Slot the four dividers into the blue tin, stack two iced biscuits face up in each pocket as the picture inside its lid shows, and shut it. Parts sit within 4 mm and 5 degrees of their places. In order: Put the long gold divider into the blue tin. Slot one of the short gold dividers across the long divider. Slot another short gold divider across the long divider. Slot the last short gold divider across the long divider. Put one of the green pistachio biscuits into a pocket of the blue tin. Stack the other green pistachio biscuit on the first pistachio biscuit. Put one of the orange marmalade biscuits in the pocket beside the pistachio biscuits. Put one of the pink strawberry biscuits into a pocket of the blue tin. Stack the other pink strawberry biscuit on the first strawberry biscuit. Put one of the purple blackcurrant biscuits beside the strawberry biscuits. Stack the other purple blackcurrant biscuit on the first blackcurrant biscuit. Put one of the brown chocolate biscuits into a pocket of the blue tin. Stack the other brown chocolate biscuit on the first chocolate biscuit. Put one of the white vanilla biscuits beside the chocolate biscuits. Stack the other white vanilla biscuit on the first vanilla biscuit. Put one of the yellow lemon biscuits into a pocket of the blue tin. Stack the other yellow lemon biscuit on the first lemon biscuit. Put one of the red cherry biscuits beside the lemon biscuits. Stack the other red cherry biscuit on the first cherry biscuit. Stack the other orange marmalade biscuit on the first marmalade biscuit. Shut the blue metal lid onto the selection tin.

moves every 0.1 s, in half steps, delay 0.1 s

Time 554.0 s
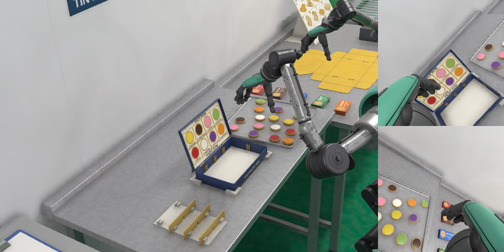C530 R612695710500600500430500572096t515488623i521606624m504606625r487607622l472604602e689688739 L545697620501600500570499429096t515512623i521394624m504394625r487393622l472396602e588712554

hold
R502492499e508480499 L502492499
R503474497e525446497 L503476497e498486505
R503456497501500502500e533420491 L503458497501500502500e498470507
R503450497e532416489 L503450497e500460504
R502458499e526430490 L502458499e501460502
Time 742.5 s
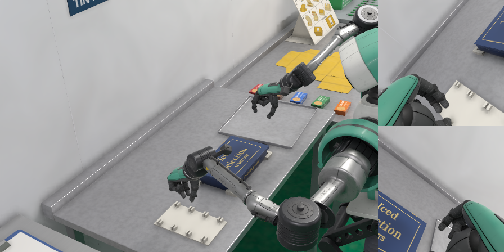C530 R554722651482598511418479553024t515520624i515574626m507544574r490540566l479539560e648656683 L485738556500600500560500420014t515468624i523438626m507439625r490460566l479461559e551694470

hold
hold
R501498502
hold
hold
R500500500
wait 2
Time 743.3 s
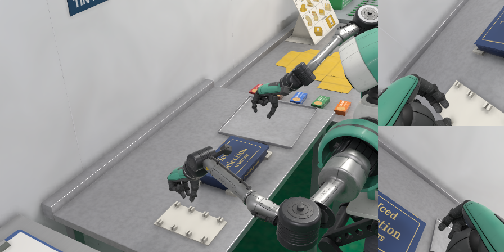C530 R554722651483598511418479553024t515520624i515574626m507544574r490540566l479539560e648656683 L485737556500600500560500420014t515468624i523438626m507439625r490460566l479461559e551694470

hold
hold
hold
hold
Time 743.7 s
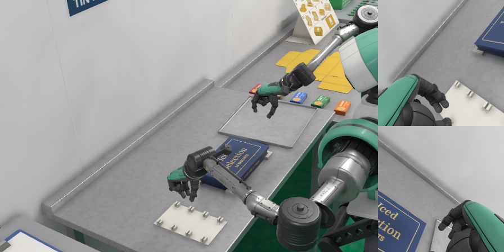C530 R554722651483598511418479553024t515520624i515574626m507544574r490540566l479539560e648656683 L485737556500600500560500420014t515468624i523438626m507439625r490460566l479461559e551694470

done
